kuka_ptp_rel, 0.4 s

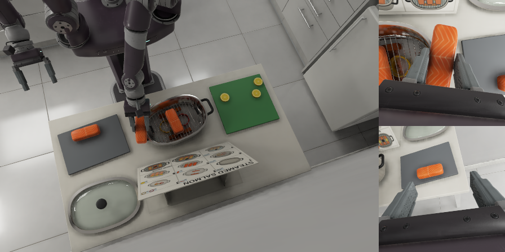R joints 100 -3 42 137 78 54 7, 211 -359 221, 80 0 -60, -4 -100 -5, 94. L joints -36 10 65 74 91 -11 107, 465 -57 123, 52 -14 -84, -26 -96 0, 45. Torso joints 801. Base. Camera 818 -42 1128, -28 16 -95, 35 94 6

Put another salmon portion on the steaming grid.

R: PTP_REL {A1 -0.03, A2 1.11, A3 -0.91, A4 0.50, A5 0.52, A6 -0.15, A7 -0.82}
L: PTP_REL {A1 3.79, A2 -6.13, A3 6.30, A4 1.96, A5 -0.45, A6 -5.56, A7 10.48}
L: GRIP(41.8)
SET_torso({t1 0.9})
